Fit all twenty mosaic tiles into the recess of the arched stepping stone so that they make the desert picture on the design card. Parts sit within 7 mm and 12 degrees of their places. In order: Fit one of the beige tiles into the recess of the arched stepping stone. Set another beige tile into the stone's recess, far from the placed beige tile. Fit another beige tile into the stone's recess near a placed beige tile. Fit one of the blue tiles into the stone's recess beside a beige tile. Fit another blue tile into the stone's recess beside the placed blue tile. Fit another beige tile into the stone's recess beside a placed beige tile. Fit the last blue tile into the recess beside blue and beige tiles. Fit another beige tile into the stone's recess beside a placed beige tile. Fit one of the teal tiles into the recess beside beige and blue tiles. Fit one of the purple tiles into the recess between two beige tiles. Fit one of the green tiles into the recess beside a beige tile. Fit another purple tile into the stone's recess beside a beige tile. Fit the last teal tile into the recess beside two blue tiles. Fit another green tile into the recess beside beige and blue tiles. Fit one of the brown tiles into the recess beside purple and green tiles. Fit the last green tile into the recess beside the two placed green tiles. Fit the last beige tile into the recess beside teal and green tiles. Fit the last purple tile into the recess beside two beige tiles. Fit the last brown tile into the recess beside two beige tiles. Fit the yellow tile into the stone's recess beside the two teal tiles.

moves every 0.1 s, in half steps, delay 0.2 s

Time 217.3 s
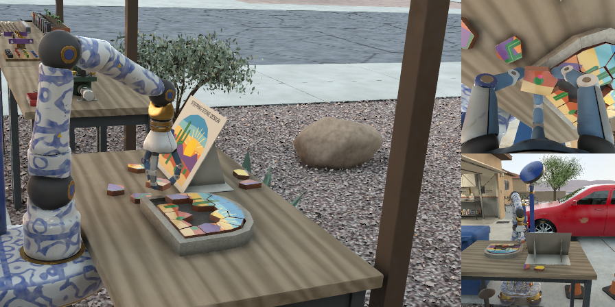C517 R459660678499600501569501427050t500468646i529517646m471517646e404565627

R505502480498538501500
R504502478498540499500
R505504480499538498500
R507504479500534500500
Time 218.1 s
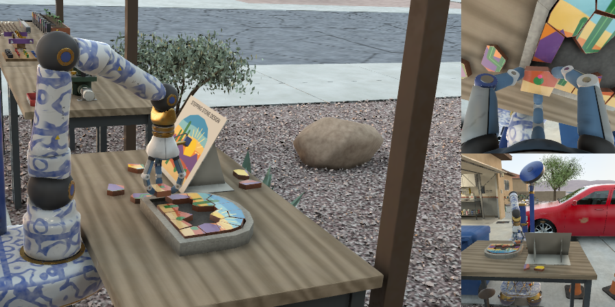C517 R461662671500600501525501403050t500468646i529517646m471517646e404565623

R501506498500504500500i476489490
hold
R500502500
hold
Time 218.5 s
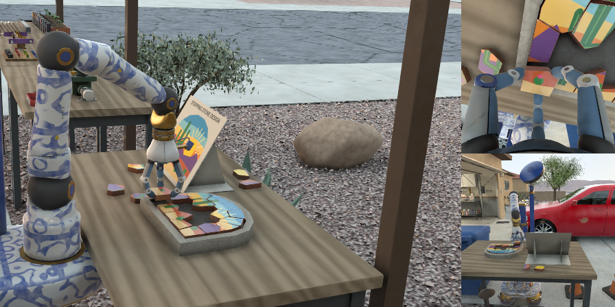C517 R462663670500600501520501402050t500468646i529517646m471517646e404565624

hold
hold
R502502499
R504504499498500501500
R502508499
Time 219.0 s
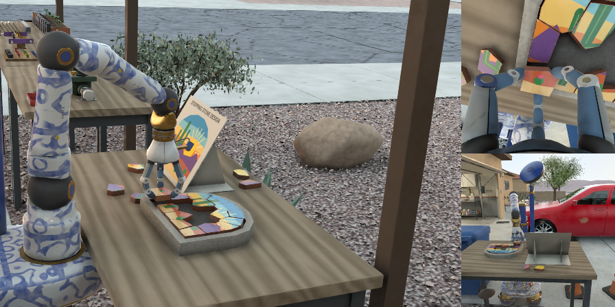C517 R462664670500600501520501402050t500468646i528517646m471517646e404565624

R501510502
R500514500499500498500
R502516499
R500512500
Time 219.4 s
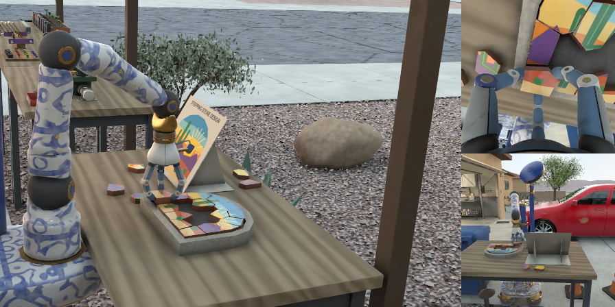C517 R462666670500600500520500402050t500468646i528517646m471517646e405565627

R500506500
hold
hold
hold
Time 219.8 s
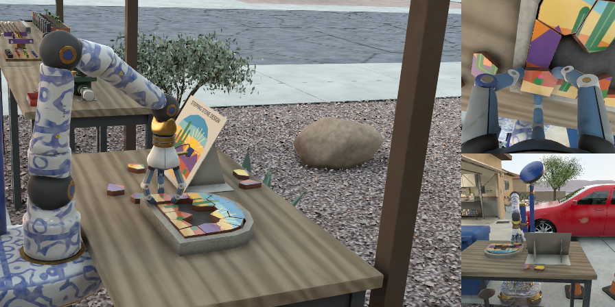C517 R462668670500600500520500402050t500468646i528517646m471517646e405565628

Rt500508498i488494496m512495497
R500498500t500501500i499500500m501500500
Rt500499500i501500500m499500500
R500496500t500498500i501501500m499501500
R500494500t500498500i501501500m499501500
R500492500t500498500i502501500m498501500
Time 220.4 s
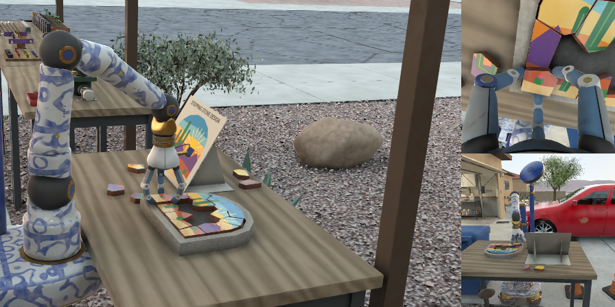C517 R462668670500600500520500402054t500466646i530518647m469518647e405565627

R500482500t500492500i507504500m493504500
R497474503t500490500i509504500m492505500
R487474514
R477480529500498500500t500495500m496502500
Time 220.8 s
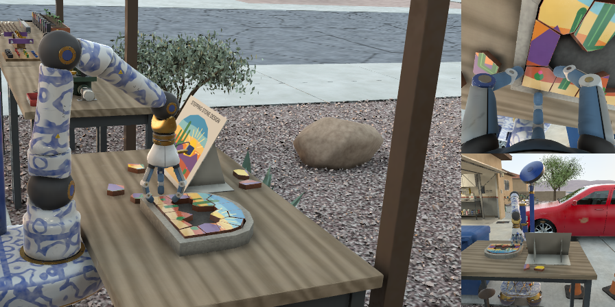C517 R462665670500600500520500402064t500461646i534521647m465520647e404565625

R465488547
R454494558501498502500
R447500564501498502500
R447504564500496500500
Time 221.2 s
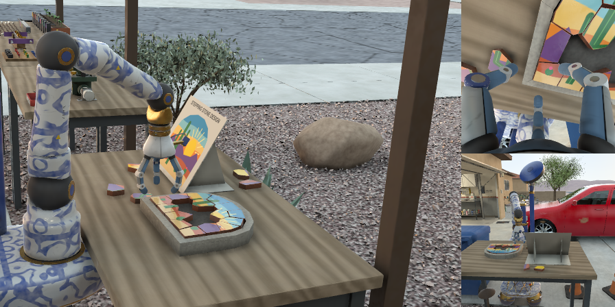C517 R455661679500600500521500402076t500454646i540523647m460523647e404565625

R458512551
R472518535
R486516516
R495510505
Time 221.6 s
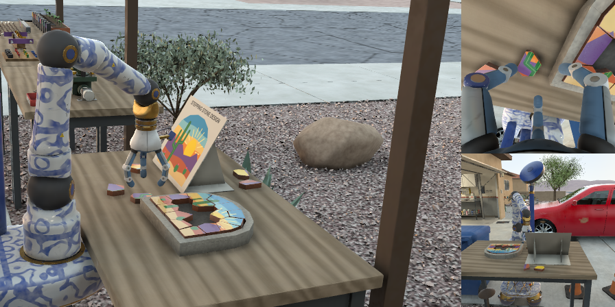C517 R446663689501600499523499403076t500454646i540523647m460523647e403565630

hold
hold
R500500500
hold
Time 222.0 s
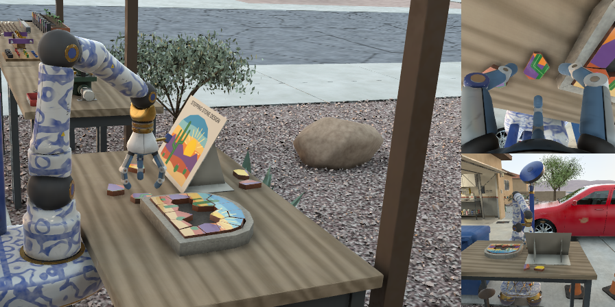C517 R445665690500600500523500403076t500454646i540523647m460523647e403565631

hold
R500510500t500505500i496497500m504497500
R500522500
R500532500t500505500i496498500m505498500
R500536500502500501500t500505500i495498500m505498500
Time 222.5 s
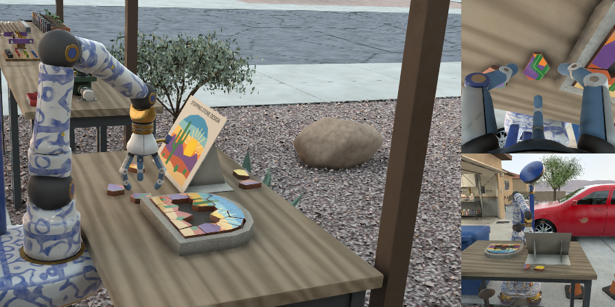C517 R445667690500600500523500403070t500457646i537521647m463521647e403565632

R499536498t500505500i495498500m505498500
R499530498t500505500i495497500m505497500
R500520500t500505500i495497500m505497500
R501510502t500505500i495497500m505497500
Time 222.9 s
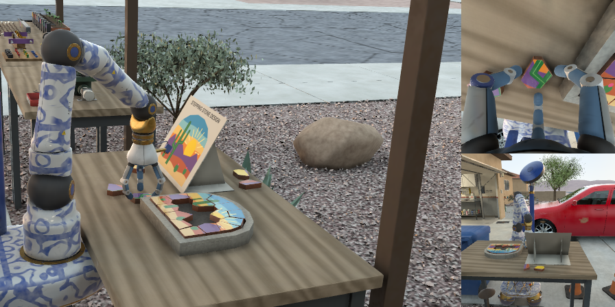C517 R445674690499600501522501403058t500463646i532519647m468519647e404566637

Rt500504500i495497500m505497500
Rt500504500i495497500m505497500
Rt500502500i499500500m500499500
Rt500506498i491495497m509495497
Rt500513496i483490493m517490493
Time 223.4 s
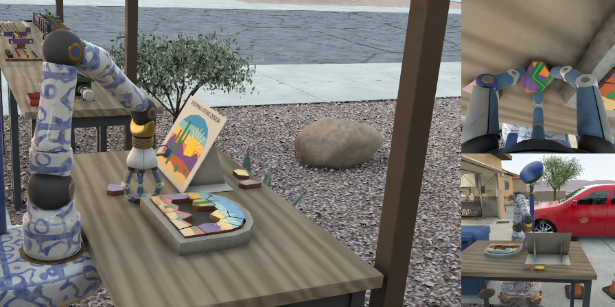C517 R445676690500600501523501403047t500468647i527516647m473516647e404566638

Rt500518493i477487489m523487489
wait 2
R500496500t500516494
R500490500
R499476498
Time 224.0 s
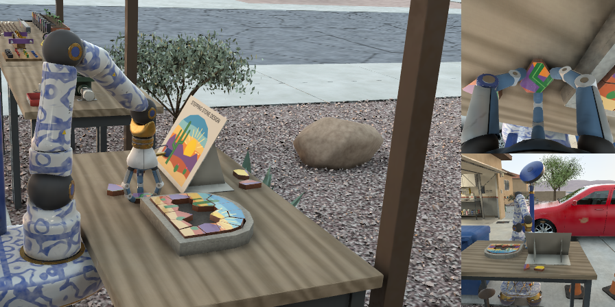C517 R445675690500600501523501403044t500470646i526515646m474515646e404566638

R501462498500498500500
R507446496
R514438490500496500500
R527446478500494500500
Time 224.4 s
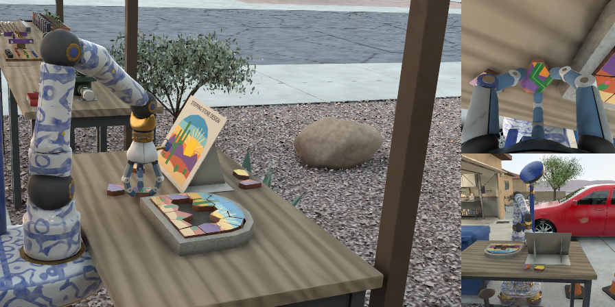C517 R446668690500600501524501403044t500470646i526515646m474515646e403565632

R541462468500492500500
R555480458498490501500
R562492452498486501500
R567500449499484498500
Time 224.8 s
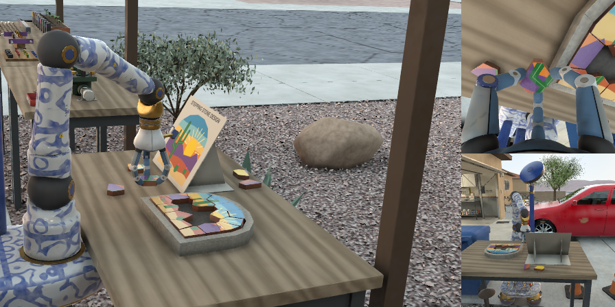C517 R454659684499600501529501404044t500470646i526515646m474515646e404565628

R570500446499484498500
R568502446498486499500
R562504452498488501500
R550510462500490500500e512504536
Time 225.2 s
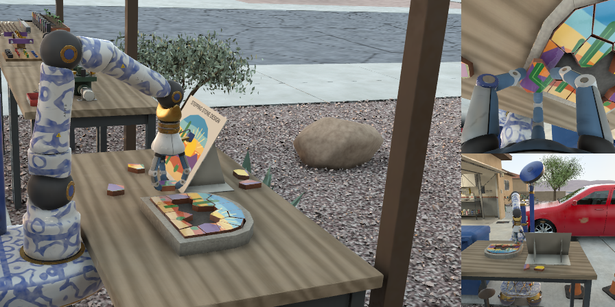C517 R468660673500600501540501408044t500470646i526515646m474515646e406565631

R538514471499492498500
R521512484
R509510494
hold
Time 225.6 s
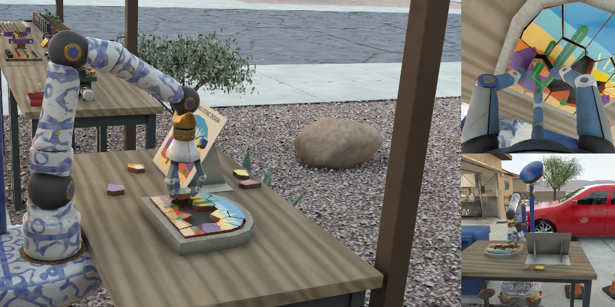C517 R476662666500600500545500411044t500470646i526515646m474515646e408566638

hold
R498500501
hold
hold
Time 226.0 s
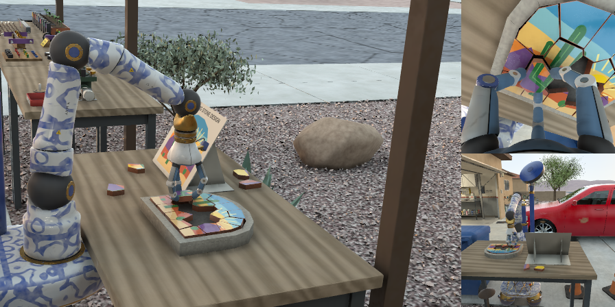C517 R476663666500600500545500411044t500470646i526515646m474515646e408566638

hold
R500500500499500502500
R502500501496500507500
R502502501491500511500
R502502501489500513500
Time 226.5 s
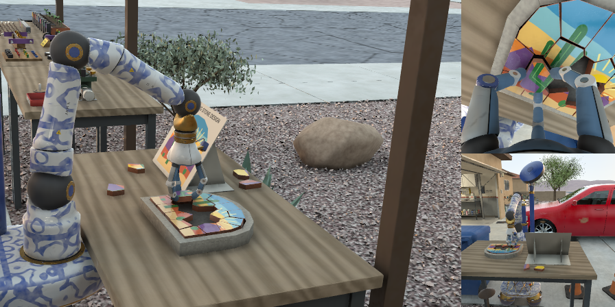C517 R476663666498600499545500411044t500470646i526515646m474515646e409567640

R502502501491500511500
R502502501494500508500
R501504502497500505500
R500506500
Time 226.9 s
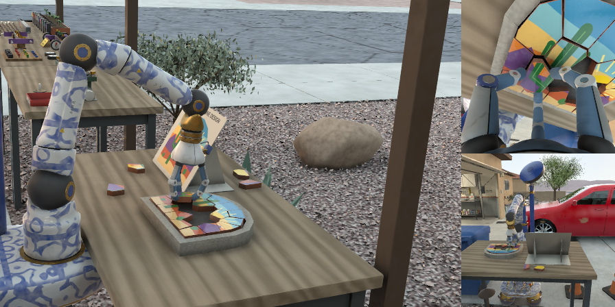C517 R477664667490599492545498411044t500470646i526515646m474515646e412569649

hold
R499504498
R500502500
R502500501
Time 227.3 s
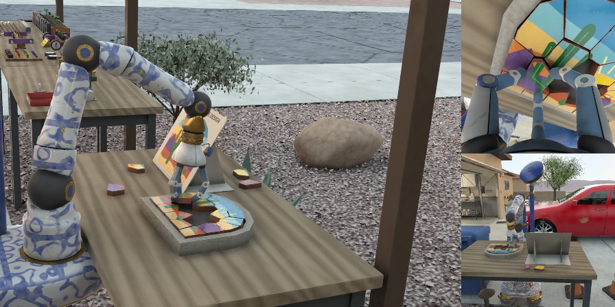C517 R477665667489599492545498411044t500470646i526515646m474515646e412570650

hold
R502500501
R502500501
hold
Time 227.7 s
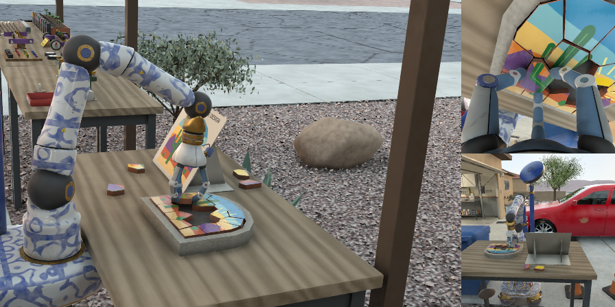C517 R477665667489599492545498411044t500470646i526515646m474515646e413570650

R500500500501500498500
R500500500503500495500
R498502499505500495500
R497502497508500492500
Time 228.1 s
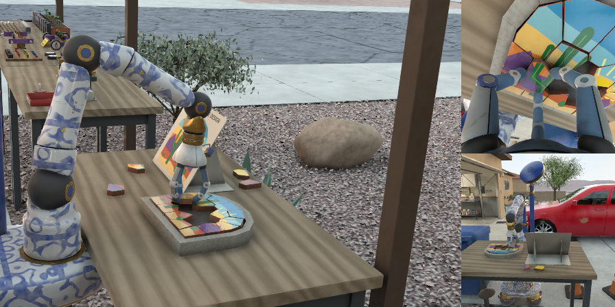C517 R477665667491599493545498411044t500470646i526515646m474515646e412569650

R497502497509500489500
R495502497509500489500
R496502499506500492500
R498502499505500495500
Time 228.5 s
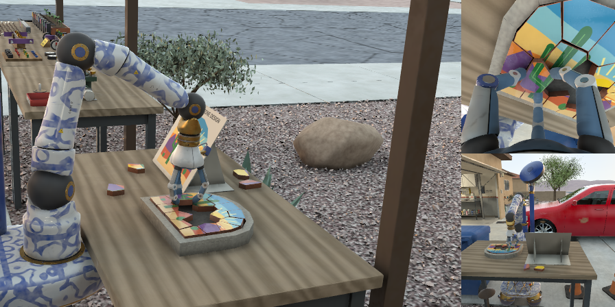C517 R477666667498600499545500411044t500470646i526515646m474515646e410567643

hold
hold
hold
R500498500t500508497i489494496m512494496
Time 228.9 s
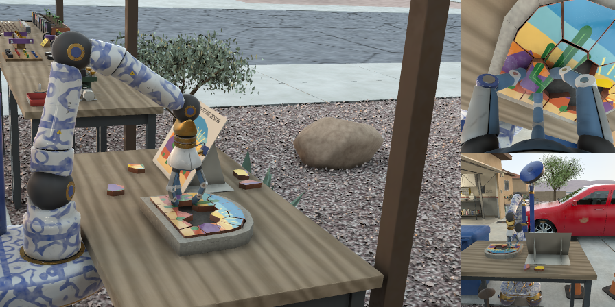C517 R477666667500600501545501411046t500469646i527515647m473516647e409567640

Rt500501500i499500500m501500500
R500496500t500499500i501500500m499500500
Rt500499500i501501500m499501500
R500496500t500498500i501501500m499501500
R500492500t500498500i502501500m498501500
R500486500t500492500i507504500m492504500
R500480500t500486500i512507500m488507500
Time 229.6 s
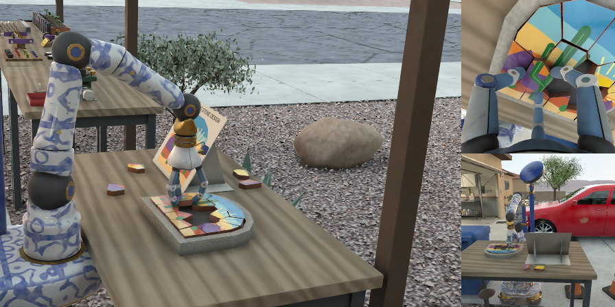C517 R477665667500600501545501411050t500467646i528516647m472517647e409567640

R496482507500496500500t500487500i512507500m488507500
R491486519500492500500
R483492538500486500500
R475496552500480500500
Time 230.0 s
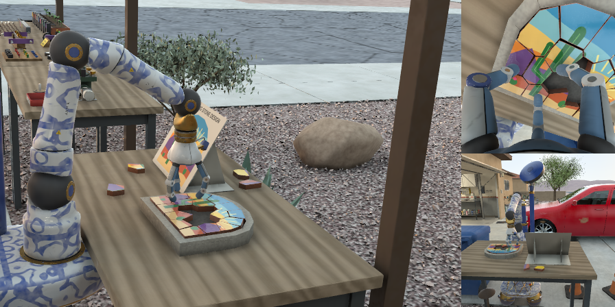C517 R476662668500600501546501411077t500453646i540523647m460523647e408566638

R467498569500474500500t500499500
R460498583500468500500
R457500593500466500500
R454500597500464500500
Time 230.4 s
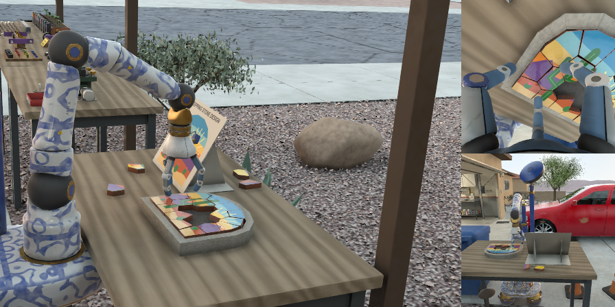C517 R470661680500600501560500420081t500451646i542524647m458525647e407566640

R452500600500462500500
R452500598501462502500e487512551
R452500598501462502500
R452500598502462499500
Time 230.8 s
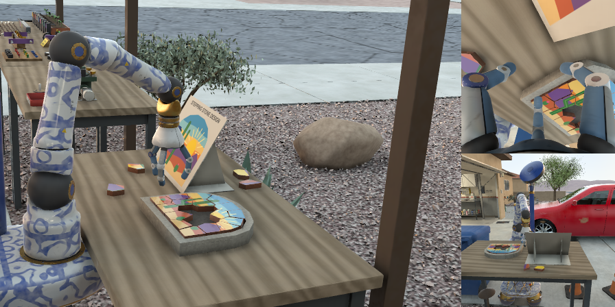C517 R460661700500600500579500439082t500451646i542524647m458525647e405569650

R454500597502464499500
R454500597502464499500
R454500597501462502500
R452500600501462502500
